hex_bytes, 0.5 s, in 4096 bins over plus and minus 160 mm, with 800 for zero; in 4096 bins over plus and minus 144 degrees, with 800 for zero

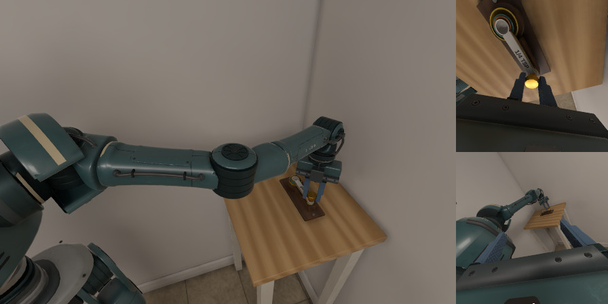R -347 266 -78, 63 12 77, 70 33 -63, 110. L 201 564 448, -10 98 -20, 91 1 -41, 26. Base. Camera 631, -5 64 76, 100 8 0

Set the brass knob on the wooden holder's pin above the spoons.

8008008008008008000007F78037EC800800800A8E800800800
